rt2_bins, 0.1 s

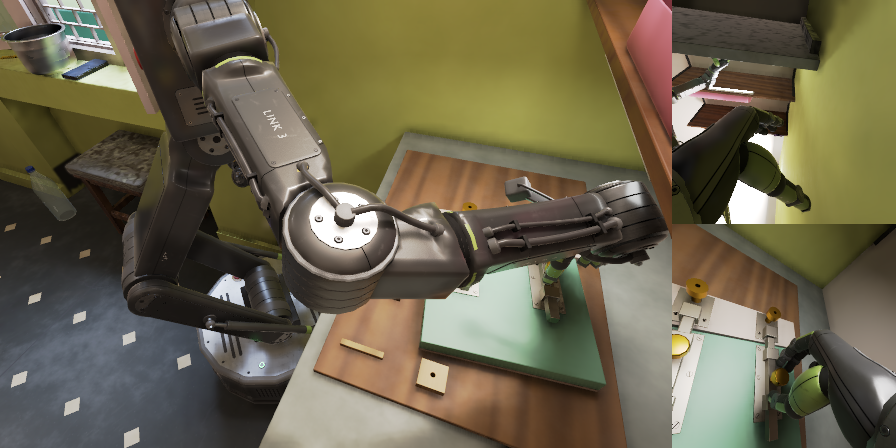R 436 -523 885, -2 0 -100, 90 44 -1, 34, tips 15 22 124, 24 71 125, 6 71 125, -10 41 65, -22 40 59. L 227 188 798, 62 28 73, -45 89 3, 96, tips 15 12 123, 21 -106 124, 4 -106 125, -13 -107 122, -28 -104 102. Base. Camera -2 -711 1344, 24 65 -72, 92 -38 -3

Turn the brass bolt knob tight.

0 129 128 127 129 128 165 164 128 128 128 128 128 128 128 128 128 128 127 129 128 128 128 128 128 128 128 128 128 0 128 128 128 128 128 128 128 128 128 128 128 128 128 128 128 128 128 128
